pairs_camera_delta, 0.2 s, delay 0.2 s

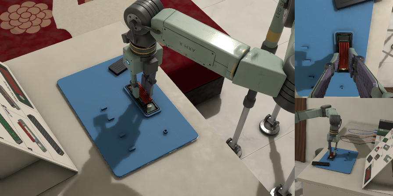R -15 -24 1102, -3 65 76, 85 -38 36, 21. Camera 1628, 3 -65 -76

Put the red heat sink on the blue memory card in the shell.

position x=-1 y=+2 z=+3 rotation rx=+0.1 ry=+0.2 rz=+0.0 grip=-4
